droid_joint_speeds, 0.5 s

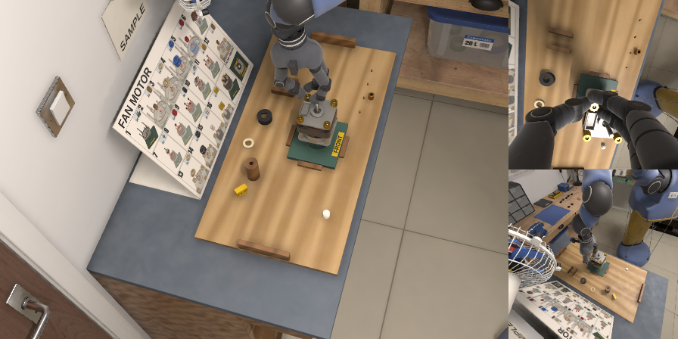R joints -11 129 -16 96 -64 41 -47, 533 -787 161, -12 7 -99, -84 52 14, 1, tips 0 -15 176, 15 0 174, -15 17 178. Torso joints 574. Base. Camera 862 11 1330, -11 -49 -87, -92 37 -10

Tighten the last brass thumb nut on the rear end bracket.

[0.00, 0.00, 0.00, 0.00, 0.00, 0.00, 0.00, 0.87, 0.000, -0.015, 0.000, 0.000, 0.033, 0.006, 0.000, 0.012, 0.000, 0.000, 0.000, 0.000, 0.000]
